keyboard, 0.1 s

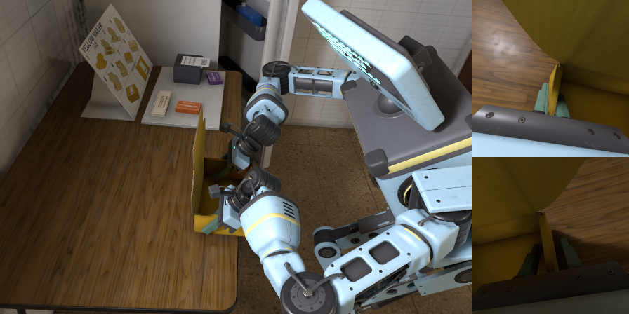R 9 803 860, -59 81 1, 2 0 100, 41. L -11 803 642, -59 81 0, 2 1 100, 9. Base. Camera 1577, 5 65 76, 100 -8 0

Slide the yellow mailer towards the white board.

R> d5 r21 w3 l2 z33 L> x3
